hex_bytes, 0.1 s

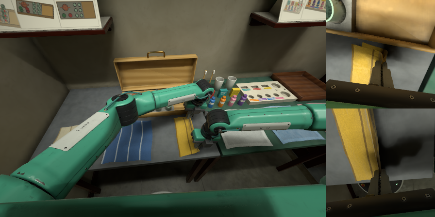R 167 583 267, -16 99 -1, 98 16 8, 2. L 153 583 449, -17 98 -2, 98 17 8, 2. Base. Head -3 49. Camera 625, 0 75 66, 100 0 0

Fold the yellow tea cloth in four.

800859827825803801F8A7FB85982881780780BF8B800800800800800
